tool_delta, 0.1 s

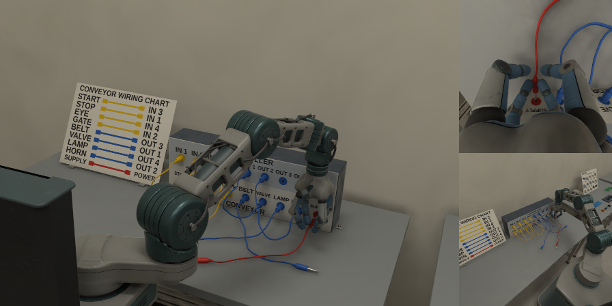R 267 762 1345, 0 100 1, -34 -1 94, 25, tips 0 -26 157, 26 0 157, 0 18 159, -19 0 159. Base. Camera 1625, 2 38 92, 100 -5 0

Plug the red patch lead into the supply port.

R496504501500500500485t500500500i500500500m500486493r514500493 B500500500
